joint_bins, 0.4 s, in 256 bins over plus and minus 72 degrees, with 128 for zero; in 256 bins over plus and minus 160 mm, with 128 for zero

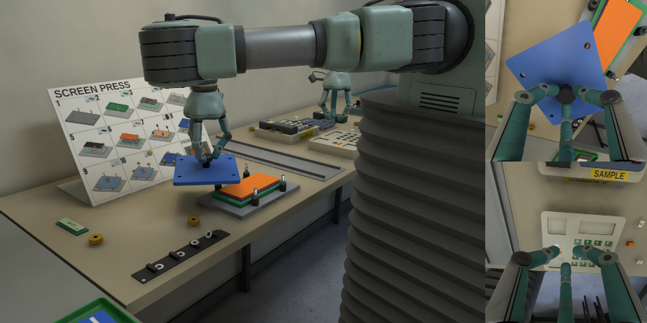R joints 93 37 -102 91 -116 95 -52, 542 -212 919, 0 0 -100, -24 -97 0, 25, tips 0 -20 147, 18 10 147, -18 10 146. L joints 82 66 -86 112 -128 106 -102, 434 357 927, 0 0 -100, -42 -91 0, 25, tips 0 20 146, 18 -11 146, -19 -11 147. Torso joints 375. Base. Camera -328 826 1229, 75 -57 -34, -60 -80 0

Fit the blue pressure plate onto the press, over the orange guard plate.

128 128 128 128 128 128 128 45 128 128 128 128 128 128 128 128 128 130 122 125 136 128 128 113 19 128 128 128 128 128 128 128 128 128 128 128 128 128
